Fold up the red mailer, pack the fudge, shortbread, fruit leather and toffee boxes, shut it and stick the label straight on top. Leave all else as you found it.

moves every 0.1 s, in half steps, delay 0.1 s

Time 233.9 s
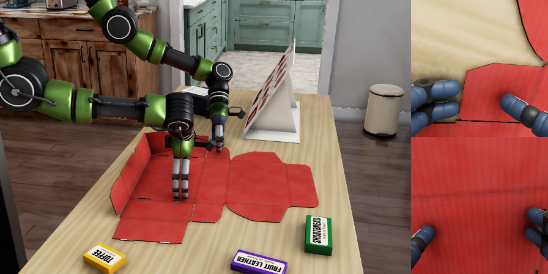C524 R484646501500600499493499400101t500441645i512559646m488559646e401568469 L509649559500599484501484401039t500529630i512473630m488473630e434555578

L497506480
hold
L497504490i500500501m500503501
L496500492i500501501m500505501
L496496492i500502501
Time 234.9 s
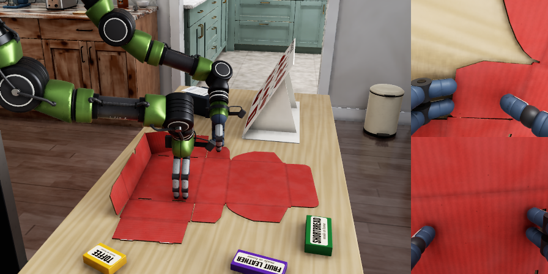C524 R484646501500600499493499400101t500442645i512560646m488559646e401568469 L508647557500599484501484401043t500529630i512470632m488467633e432557577

L497462486463500504500i500506498m500512496
L497458480463500504500i500507497m500513495
L496452469473500503500m500514495
R495528496 L495450454i500507497m500515495
L492452440i500506498m500515496
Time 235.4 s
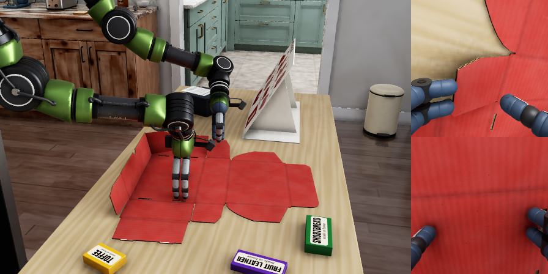C524 R484646501500600500492500400101t500442645i512561646m488560646e401568469 L508638555498594465501465406041t500529630i512472630m488469630e431557580

L491458431
L490472426
L493484425i500497502m500504502
L493500430503500497500i500496502m500499504
L491516431512502491500i500496502m500495505
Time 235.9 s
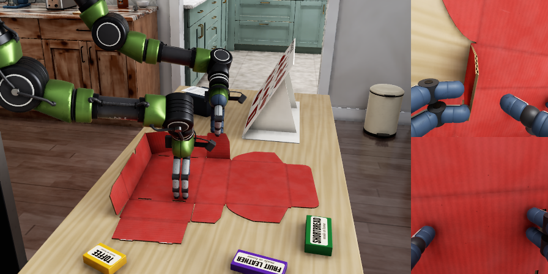C524 R484646501500600499492499400101t500441645i512559646m488559646e401568469 L507631542497593464501464407031t500529630i512476629m488485625e426561575

L490536433522504487500m500492506
L491550431529508485500m500492504
L490562428529508491500m500492503
L491568429526508499500m500494502
L493566442520506505500m500495501
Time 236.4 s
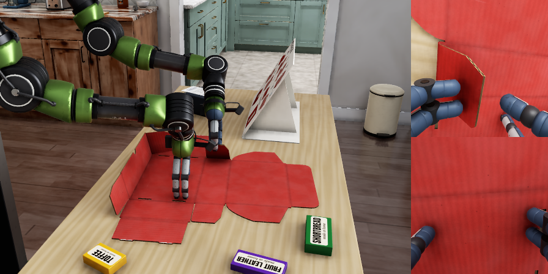C524 R484646501500600499492499400101t500441645i512559646m488559646e401568469 L505639529503598478495478402038t500529630i512473631m488474632e424561567

L496560458514504507500
L498542476m500498499
hold
Lm500500501
L498508499
